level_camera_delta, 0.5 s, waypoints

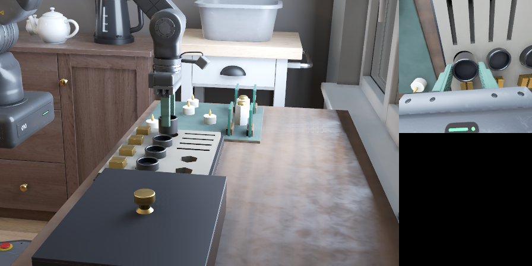R -71 379 1226, 0 100 0, -14 0 -99, 47. Base. Camera 464, 0 32 95, 100 -1 0

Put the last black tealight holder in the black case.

R500500502500500500496 B500500500
